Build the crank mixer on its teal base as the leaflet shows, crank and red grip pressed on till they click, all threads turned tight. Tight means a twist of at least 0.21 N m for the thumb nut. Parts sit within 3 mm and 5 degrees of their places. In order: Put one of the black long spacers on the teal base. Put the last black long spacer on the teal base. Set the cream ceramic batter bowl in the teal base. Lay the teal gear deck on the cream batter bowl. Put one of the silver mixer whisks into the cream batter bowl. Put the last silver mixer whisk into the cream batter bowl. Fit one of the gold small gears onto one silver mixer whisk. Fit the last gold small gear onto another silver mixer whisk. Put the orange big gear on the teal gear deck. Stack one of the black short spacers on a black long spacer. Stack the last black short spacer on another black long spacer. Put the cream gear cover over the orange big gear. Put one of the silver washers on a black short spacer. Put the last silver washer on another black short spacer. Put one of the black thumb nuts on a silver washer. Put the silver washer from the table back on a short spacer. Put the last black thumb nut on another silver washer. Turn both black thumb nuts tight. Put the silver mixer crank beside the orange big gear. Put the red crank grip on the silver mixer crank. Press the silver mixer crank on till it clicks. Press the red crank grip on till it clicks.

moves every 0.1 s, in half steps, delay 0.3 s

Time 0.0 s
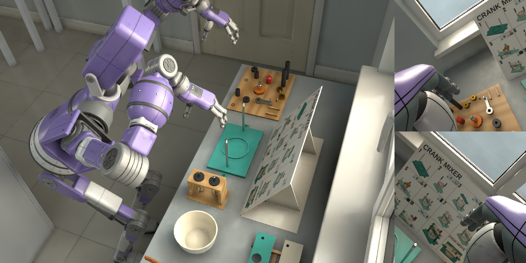C548 R487735482500600500598500479096t515488623i521606624m504606625r487607622e437708419 L501739583500600500402500521096t515512623i521394624m504394625r487393622e441736636

hold
Lm500502500
Li498500500m500519499r500511501
Li496500500m500544485r500542494
Li495500500m501555462r502564467
Lm502541456r503551448
Li498500500m502518469r502524455
Lm501504487r501503476
Lm501501493r500500492
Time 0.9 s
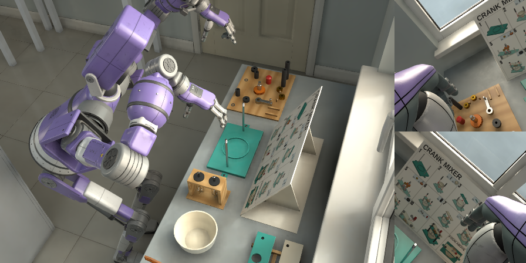C548 R487735482500600500598500479096t515488623i521606624m504606625r487607622e437708419 L501739583500600500402500521076t515512623i517395624m505447600r488450603e441736636

Li500501500r500499496
R495504485 L514508503t500494501i500506501
R487508462 L534522507500502500500t500489501i500511501m500500499
R477514434500498500500 L556538512500506500500t500488501i500515501
R467518411500496500500 L575552518500508500500t500487500i500514500
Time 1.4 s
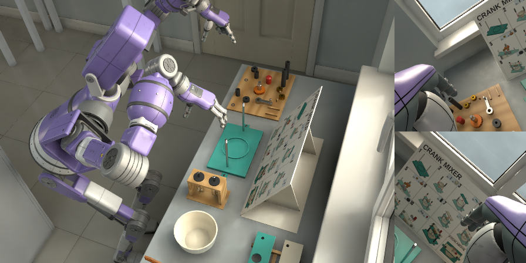C548 R487735482500600500598500479096t515488623i521606624m504606625r487607622e437708419 L501739583500600500402500521071t515512623i516396624m507456575r490460566e441736636

R463522401 L587560520500506500500t500487500i500513500
R462522398500498500500e408548434 L591562520501506498500t500487500i500513500
R462522398499496502500e401548442 L593562521501508498500t500487500i500513500
R462522398499496502500 L590562522501508498500t500489500i500512500
R463522396 L592564523501508498500t500490500i500504500
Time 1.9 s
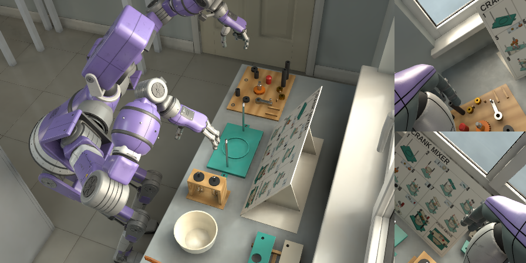C548 R479739462501600500598500481096t515488623i521606624m504606625r487607622e425717405 L519751587499600500403499525041t515492624i516417625m507456575r490459566e444738635

R464520399500498500500 L591562520501506498500t500492500i500504500
R463522396500496500500 L593562521501506498500t500496499i500507499m500500499e551512465
R463522396 L593562521501508498500t502479494i503526492m500500497r500500498e553508459
R461522393500498500500 L593560521501508498500t500499500i500501500m499500500r500501500
R462522398499498502500 L591558520499506497500t501485497i501511497m500500499r500500499
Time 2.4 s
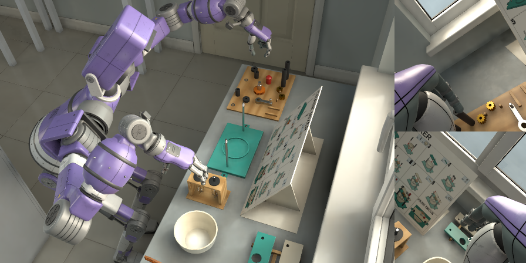C548 R470745435500600500599500484096t515488623i521606624m504606625r487607622e399731393 L543767593499600500405499532019t515477624i516430625m507456575r490459566e454742629

R464522399499496502500 L579552517499506497500t499509503i498486504m500500502r500500501
R464522399 L561540514501504498500m500500501r500500501
R468520414498498499500 L536522508
R475514434498498499500 L514508502
R484508459 L504502502
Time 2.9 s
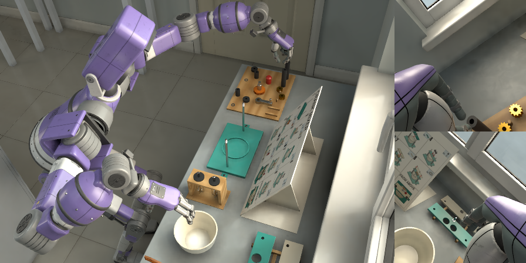C548 R460751407500600501599500487096t515488623i521606624m504606625r487607622e376741393 L565783598499600499407499538005t516468623i516439624m506456574r490460565e470745615

hold
hold
L501500498500502500500
hold
hold
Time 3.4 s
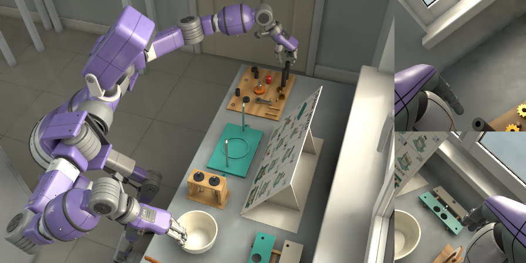C548 R455754395500600500599500488096t515488623i521606624m504606625r487607622e368744395 L568784599500600500407500538016t515475625i515432625m506456574r490460566e474746610

L498502499
L496518490
L492536482
L493542486
L498536495t500495500i500503500
L501522498t500493500i500505500
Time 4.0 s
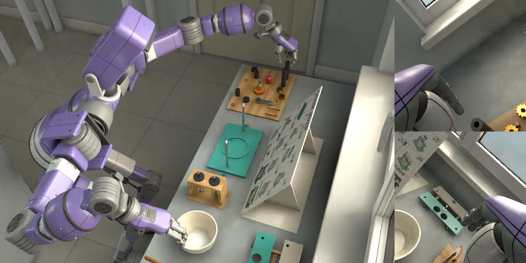C548 R455753395500600500599500488096t515488623i521606624m504606625r487607622e368743395 L568786598500600500408500539016t515475625i515432625m506456574r490460566e473746610

Li500505500
Lt500495500i500505500
Li500506500
Lt500495498i500505498m500500499
Lt501490496i502510496m500500497r500500497
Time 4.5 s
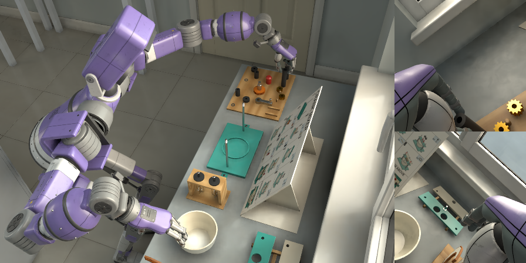C548 R456753395500600500599500488096t515488623i521606624m504606625r487607622e368743395 L567793596500600500408500539008t515469625i515436626m506456574r490460566e472750612

Lt501484495i502513495
Lt501485495m500500497r500500497
Lt501486496m500500497r500500497
Lt500491498i501508498m500500497
L500496500t500495499i501505499m500500497r500500497
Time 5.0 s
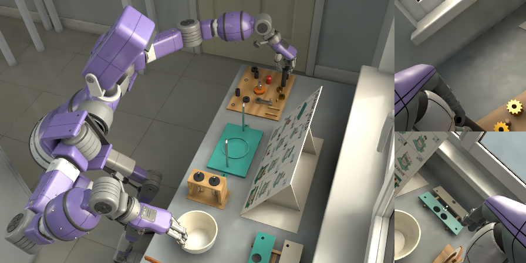C548 R456753395500600500599500488096t515488623i521606624m504606625r487607622e368743395 L567793596500600500408500539006t515468624i516438625m506456572r490460564e472750612

L498474499m500500497r500499497
L493450491m500500497
L477444460m500500497
L459452431e477478530
Re501504498 L445462413t501494498i501507498r500499499
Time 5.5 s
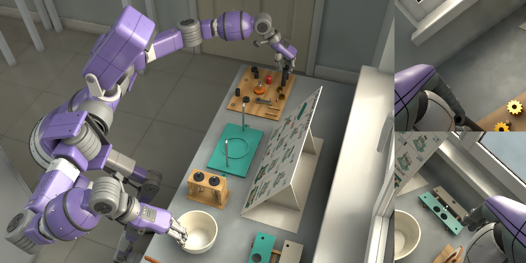C548 R456753395500600500599500488096t515488623i521606624m504606625r487607622e368743395 L567791596500600500408500539006t515468624i516437625m506456568r490460560e472749612

L443466407t501492498i501508498
L444470406t501491497i501510497m500499499r500499498
L445468406t500489497i501511497m500499498
L444470406t501488496i502512496r500499499
L442468403t501487496i502513496
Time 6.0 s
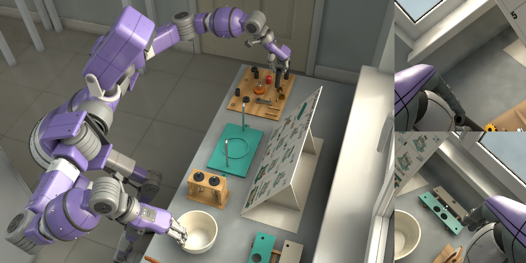C548 R455753395500600500599500488096t515488623i521606624m504606625r487607622e368744395 L556779579500600500408500539006t515468624i516437625m506456565r490458558e467745618

L442468403e513482484
L445468406e518476477
L445470408
L445472408
L444466404
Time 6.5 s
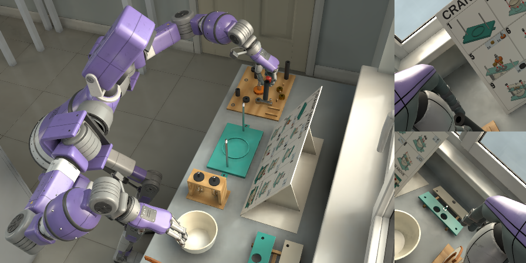C548 R456753395500600500599500488096t515488623i521606624m504606625r487607622e368744395 L542771554500600500408500539006t515467624i515438625m506455563r490457556e469742616

L442468403
L444468406
L444468406e531468435
Re503504499 L444468406e529462430
L442470405
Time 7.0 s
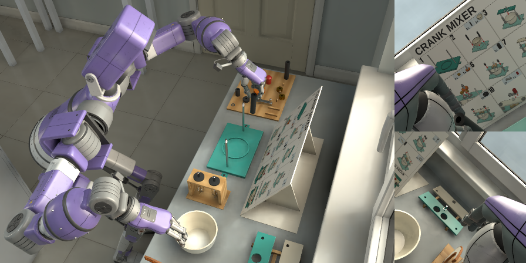C548 R456753395500600500599500488096t515488623i521606624m504606625r487607622e368743395 L527763529500600500408500539006t515467624i515438625m506455563r490457556e476737605

L443470407
R500500500 L447468409
L455474425
L469484448t501489496i502512496r500500499
L483492473t501490497i502510497
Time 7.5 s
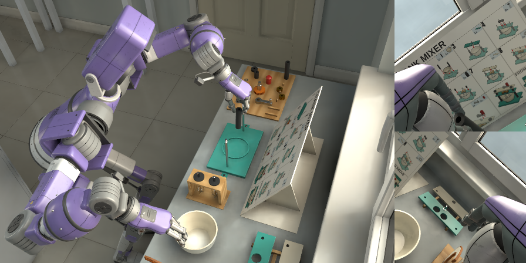C548 R456753395500600500599500488096t515488623i521606624m504606625r487607622e368744395 L512755504500600500408500539006t515467624i515438625m506455563r490457556e484729586

L495498491t500495498i501506498
Lt500495499i501505499m500500501r500500501
hold
L500500500m500501502r500501502
L496500500499500497500
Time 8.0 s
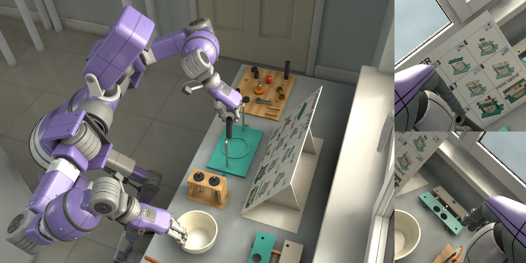C548 R456754395500600500599500488096t515488623i521606624m504606625r487607622e368744395 L505751492500600500408500539006t515467624i516438625m506455563r490457555e485725574

L490502498
L487502499500500496500
L487502499500500496500e498494499
L487502499500500496500e497488503
L490504498500500496500e499496497
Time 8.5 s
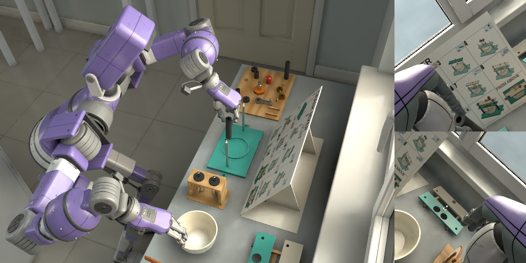C548 R456754395500600500599500488096t515488623i521606624m504606625r487607622e368744395 L505751492501600499408501539006t515468624i516437626m507456565r490458557e485725575

L496506498e500500500
L498512499e502508501
L500510500e501504498
L499512502
L500512500
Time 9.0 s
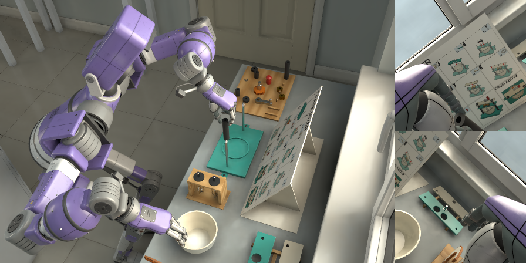C548 R455754395500600500599500488096t515488623i521606624m504606625r487607622e368744395 L502752492505600499408505538006t515468624i516437626m507456565r490458557e485724575

L500514500
L500512500
L500512500
L500512500
L500512500
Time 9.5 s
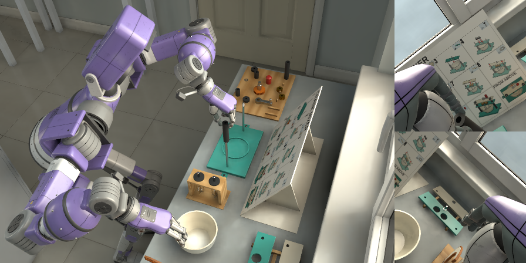C548 R456753395500600500599500488096t515488623i521606624m504606625r487607622e368744395 L502755492505600499408505538006t515468624i516437626m507456565r490458557e485726575

L500508500
hold
Lt501494498i500508497
Lt502492498i501509497m500499499r500499499
Lt502491498i501510497
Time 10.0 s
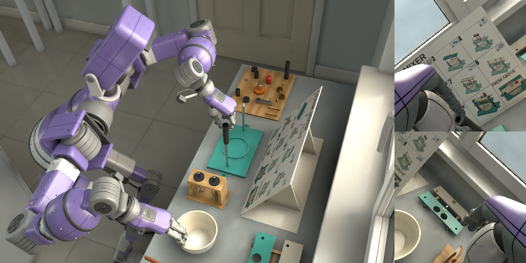C548 R455753395500600500599500488096t515488623i521606624m504606625r487607622e368744395 L502758492505600499408505538006t515467624i516437626m507456565r490458557e486728576

L500514500497500503500t502488497i502512497m500499498
L501530503489500506500t502487496i502513496r500500499
L503550503482500508500t501488496
L502560505475502509500t500492498i501508498
L502568505471502512500t500496499i501504499e492564555
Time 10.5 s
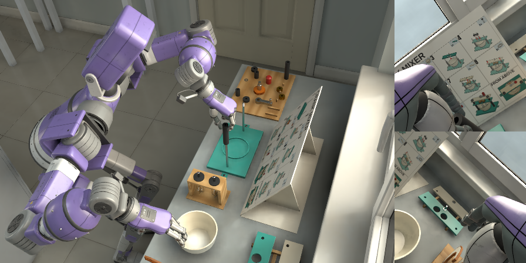C548 R455754395500600500599500488096t515488623i521606624m504606625r487607622e368744395 L502760492504600497408504538005t516467624i516439625m507455563r490457557e486728576

L503572508471502514500t500495499i501505499m500500501r500500501
L503572508474500511500t500493498i501507498
L502566505482500508500t500492497i501509497
L501564503490500504500t500490497i501510496r500500499
L501560503t500489497i502512496m500500499
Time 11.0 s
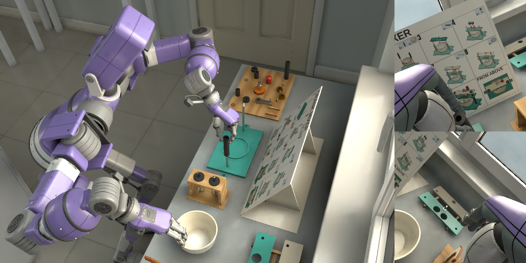C548 R455754395500600500599500488096t515488623i521606624m504606625r487607622e368744395 L502776492494596474408504539006t516467624i516438625m507455563r490457556e485744588

L501548503t500488497i502513496
L501532503
L501518503
hold
hold
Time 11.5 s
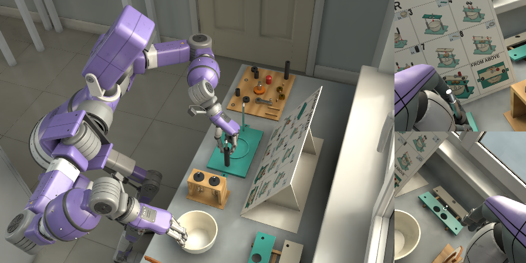C548 R456754395500600500599500488096t515488623i521606624m504606625r487607622e368744395 L502790492491594468408505538004t516466624i516438625m507455563r490457556e482756593

hold
Lt500495498i501507498
Lt500501500i500501500
Li500499500
Lt500501500i500498500
Lt500502500i500498500
Lt500503500i500498500
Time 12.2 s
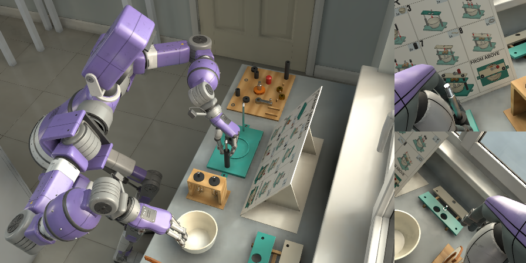C548 R456754395500600500599500488096t515488623i521606624m504606625r487607622e368744395 L502792492491594468408505538006t517467624i516437626m507455563r490457556e481757593

Lt500503500i500497500
Lt500503500i500499500m500501502r500501502
Lt499503500i499500500m500501506r500501505
Li499500500m500502507r500503506
L500486500t499504500i499497500m500501507r500502506e503484499
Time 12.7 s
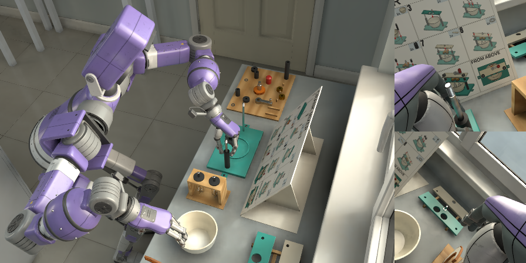C548 R456754395500600500599500488096t515488623i521606624m504606625r487607622e368744395 L502792493491594468408505538011t517471624i516433626m507455563r490457556e481757593

L500460500m500500505r500501505
L500430500t499503500r500500504
L501404498m500500502
L507394509t499500500i500501500m499500502e504442500
L518402529502498501500e496440516
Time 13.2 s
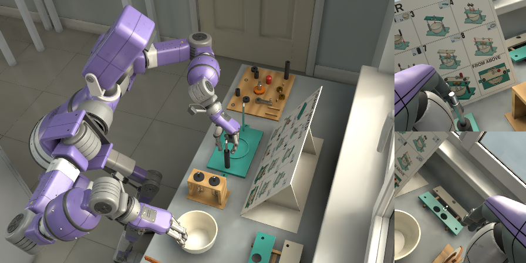C548 R456754395500600500599500488096t515488623i521606624m504606625r487607622e368744395 L502786493492594468408505538016t516475624i515431626m507457572r490460564e482754593

L533432557504496500500t500499500
L547470580507494499500
L556498594509494499500
L559510598509494499500
L559510598509494499500
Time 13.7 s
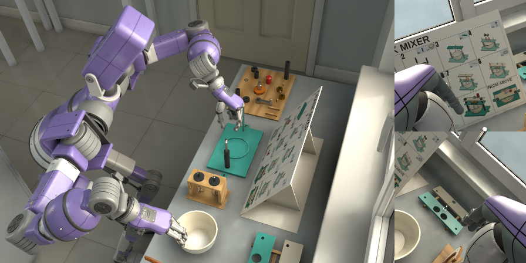C548 R455753395500600500599500488096t515488623i521606624m504606625r487607622e368744395 L507764501492595470407504536016t515475624i515431626m506457574r490460566e482741596

L558510597509494499500e467502549
L559510598509494499500e465498548
L559508598507494499500
L558508597507492499500
L558510597510492497500
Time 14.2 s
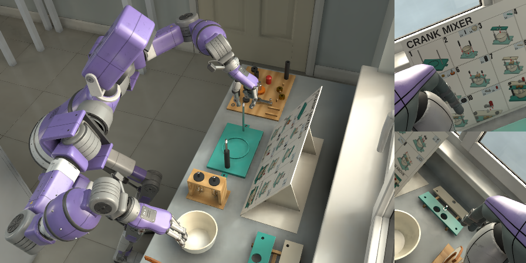C548 R455754395500600500599500488096t515488623i521606624m504606625r487607622e368744395 L522766527494597477405502532016t515475624i515431626m506457574r490460566e473743611

L558510597510494497500
L559510598509494499500
L561510599509492499500e489498511
L558508595510492497500e493492508
L558508597510494497500
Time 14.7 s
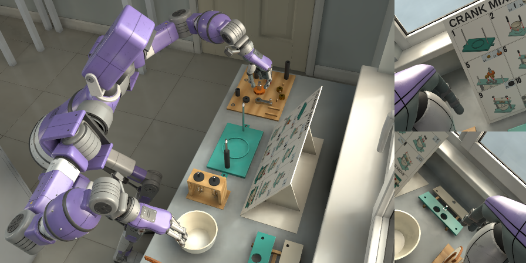C548 R455754395500600500599500488096t515488623i521606624m504606625r487607622e368744395 L538769553496599484404501526016t515475624i515431626m506457574r490460566e466743619

L558508597508494497500
L561508599508492497500
L558510595509492499500
L560510596509494499500
L560510596510494497500
